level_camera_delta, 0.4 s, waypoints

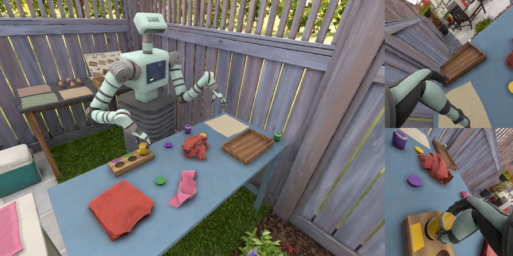R -253 681 874, 0 100 0, 97 0 -24, 41, tips 13 12 105, 18 66 105, 3 66 105. L 201 568 1223, 0 100 0, -83 0 55, 81, tips 13 10 103, 18 -89 104, 3 -90 105. Base. Camera 775, 2 53 85, 100 -4 0

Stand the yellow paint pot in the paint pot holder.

R501502500500500500485t501516497i499489499m500492499 L500500500500500500500
